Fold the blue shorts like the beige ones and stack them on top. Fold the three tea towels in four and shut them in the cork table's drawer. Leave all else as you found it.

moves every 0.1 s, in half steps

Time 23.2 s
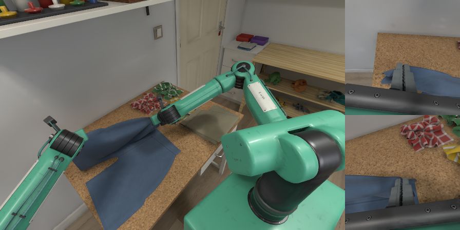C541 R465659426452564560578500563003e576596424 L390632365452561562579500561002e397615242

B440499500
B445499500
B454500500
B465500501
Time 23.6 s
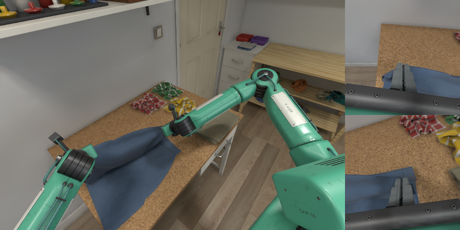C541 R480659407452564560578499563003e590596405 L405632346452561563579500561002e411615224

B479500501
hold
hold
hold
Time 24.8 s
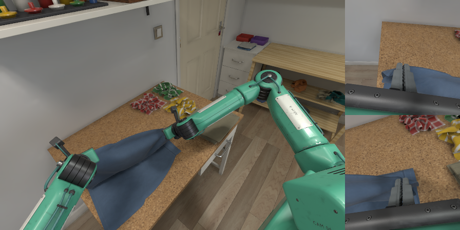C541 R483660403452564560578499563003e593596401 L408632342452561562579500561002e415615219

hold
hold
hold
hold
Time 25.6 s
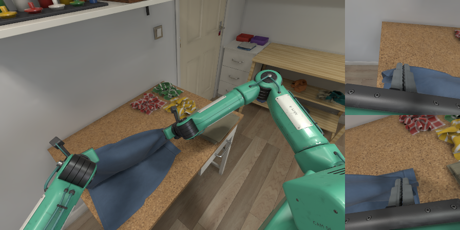C541 R483660403452564560578499563003e593596401 L408632342451561563579500561002e415615219

R516514488507500506500 L531524463507500506500
R519518484510500509500 L537532454507500506500
R518516486510500509500 L536532456507500506500
R518518488508500508500 L534536459507500506500
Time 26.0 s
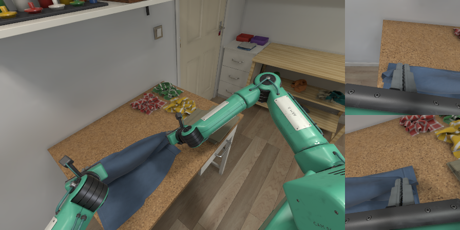C541 R486664400448557564578500563003e594599402 L416640333449556566579500561002e416619210

R516518488509502506500 L533536461507500506500
R515520490511502507500 L531538463507500506500
R515518490509500506500 L531540463507500506500
R515520490505500505500 L531544463
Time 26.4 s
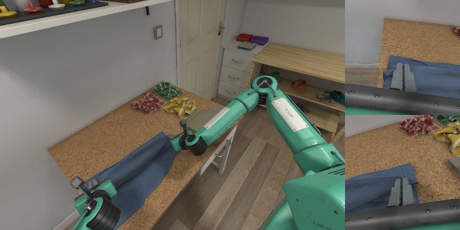C541 R489668398446551567578500563003e594603403 L422648325447550568579500561002e418624202

R516522488 L531548463501500502500
R513522489 L530552464e508510477
R513522489 L530554464
R512522487 L528556466
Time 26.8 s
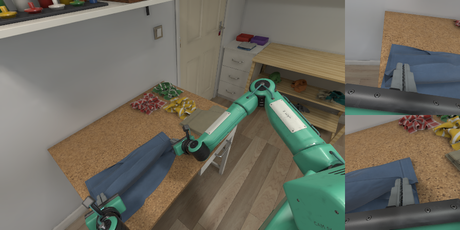C541 R491673396446550568578500563003e594607404 L427658318447550569579500561002e420626196

R512524487 L527558468
R509524490 L522556471
R508522492 L521552476
R508522492499500498500 L518550480498500499500
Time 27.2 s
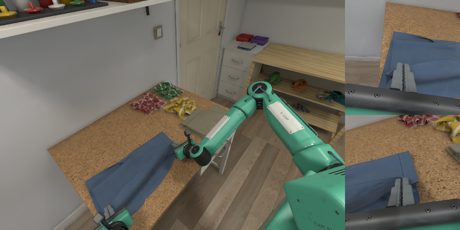C541 R493678393446550568578500563003e592611404 L432671312447550569579500561002e421630192

R508524492495500497500 L515548481495500497500
R508524494493500496500 L515546483493500496500
R508524494493500494500 L514546485493500496500
R508524494495502495500 L511544489493500494500
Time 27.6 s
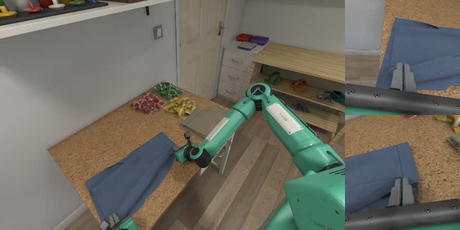C541 R494684391448555565578500563003e592613404 L436683308449555566579500561002e422633191

R505522495495502497500 L506538491495500495500e498502508
R505514497497500497500 L505524495497500497500
hold
hold
R502498501
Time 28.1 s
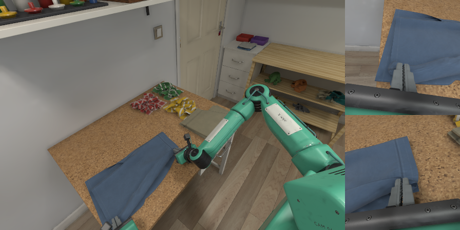C541 R494687391449557564578500563003e591614404 L436687307450557565579499561002e421633192

hold
hold
R498482508501500502500 L488460513501498502500
R492464514 L478422529505498505500
R489456518501500502500e503470497 L474408537507500506500
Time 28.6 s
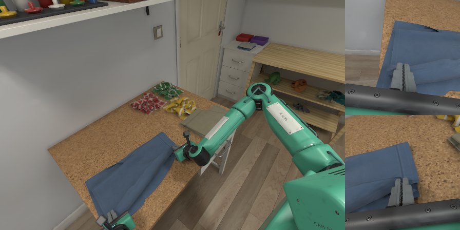C541 R493684392448557564578500563003e592612404 L433679310449555566579500561002e421632193

R487458519503500503500 L471414538507500506500
R484460521 L469416539507500506500
R484460523503500503500 L470420542507500506500
R484462523 L470424544507500506500
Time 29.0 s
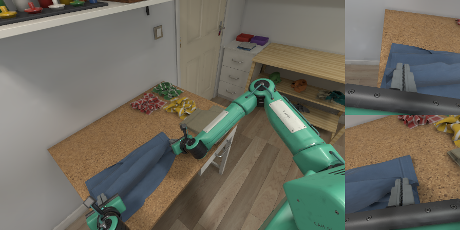C541 R489674397447554565578500563003e593607403 L426660320447549569579500561002e419628197

R486464523503500503500 L468428543507500506500e488480528
R483464525503500503500 L465432545507500506500
R483464526503502503500 L467432547509500506500
R480464528505500503500 L464434549511500507500
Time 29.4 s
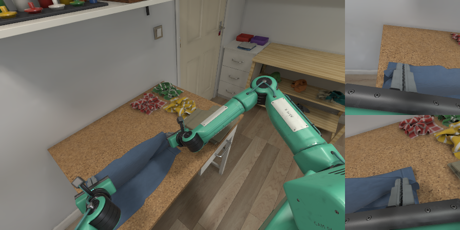C541 R485667403447552567578500562003e593603403 L417646331445543571579500561002e417624203

R478464527505500503500 L463436548511500507500
R478466529503500503500 L462440550510500509500
R477470531503500503500 L461444554510500509500e493488544
R476472535503500503500 L459452555509500506500e492490545
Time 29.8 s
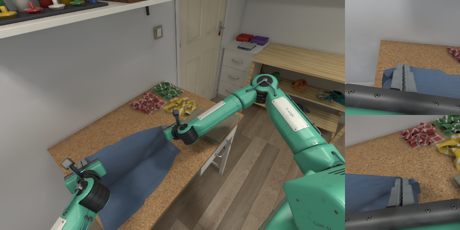C541 R479661410445549568578500563003e592601402 L408634342443535574579500561002e415622211

R474476537503500503500 L456460559509500506500e493496550
R468478543503500503500 L447468569510500509500e493498556
R464482549 L440472577512500509500
R465486545 L444478572512500509500
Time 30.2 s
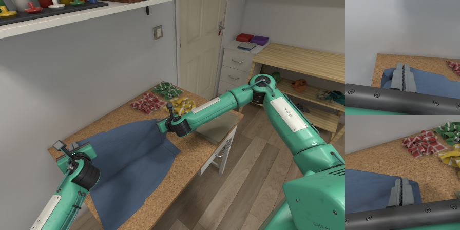C541 R472656419445547569578500562003e590601401 L396628358441526576579500561002e414621223

R474490535 L457488555512500509500
R493502511 L484510523
R511514489e498504501 L508536492
R524524473 L522556473
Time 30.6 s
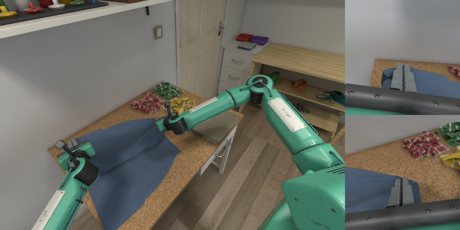C541 R470658421445547569578500563003e588601401 L393632361440521577579500561002e414625227

R528528466 L528568466
R527530470 L530566464e503526474
R525524476 L530556464498500499500
R523520475 L533548461496500499500
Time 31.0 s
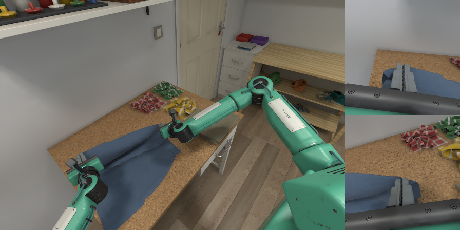C541 R476664415445547569578500563003e589604402 L399646353440522577579500561002e414630221

R521518475 L534546457495500497500
R521516475 L536542456
R520512478 L536536458497500497500
R512508485 L524522473
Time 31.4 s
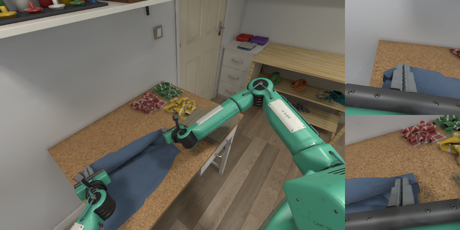C541 R479668410445547569578500563003e591606403 L406654345441525577579500561002e416634213

R505502495 L509506490
hold
hold
hold
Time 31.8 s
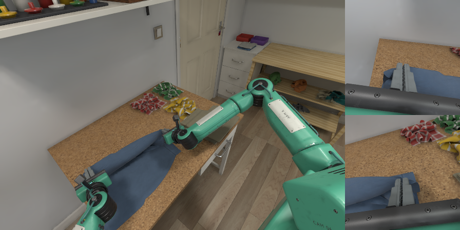C541 R479668410445547569578500563003e591606403 L406655344441526577579500561002e416634212

hold
R502496499
R502496499 L502496499
hold
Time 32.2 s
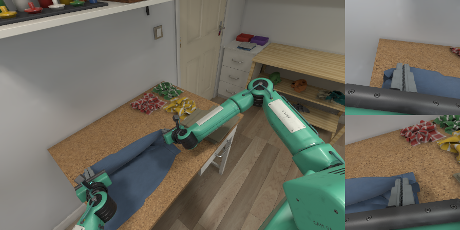C541 R479668409445547569578500563003e591606403 L406655344441526577579500561002e416634212

hold
L502498499
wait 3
R507498498 L509500488
R512500495 L514504477
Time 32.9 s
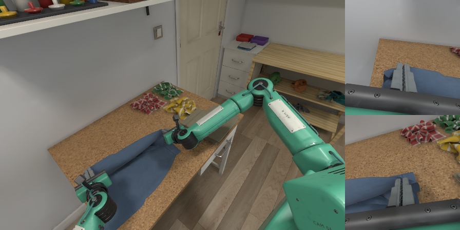C541 R480668409445547569578500563003e591606403 L407656343441526577579500561002e416634212

R514500493 L516506471e503496480
R514500493 L515506473
R514502493 L515506475
R514502493 L515508475
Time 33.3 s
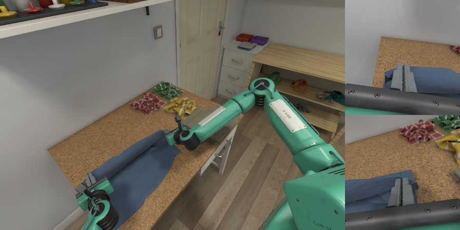C541 R482668408445547569578500563003e592606403 L410657337441526577579500561002e417633207

R514502493 L515508473
R514500495 L515506475
L510502484
hold
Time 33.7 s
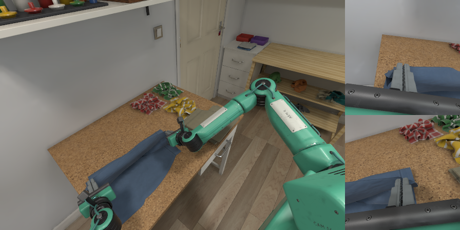C541 R484669407445547569578500563003e594606403 L413659333441526577579500561002e418634203

R504500501 L501498498
hold
hold
hold
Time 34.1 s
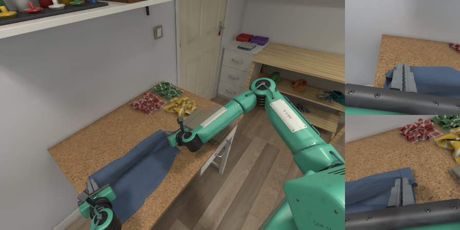C541 R484669407445547569578500563003e594606403 L413659332441526577579500561002e418634202

R504500499 L503500497
R510508494498500499500 L512516485495498497500
R514520485 L522532471489498493500
R517526482498502499500 L526540463489500493500
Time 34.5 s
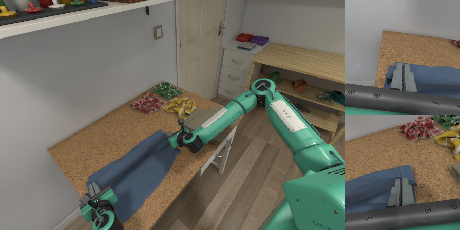C541 R485671406444547568578500563003e594608404 L414662330442529576579500561002e419634201

R517526482499502498500 L526542463489500493500
R517526482497500497500 L525542467487500493500
R515526483 L524540471487500493500
R514526485497502497500 L522542471488500491500e504498493
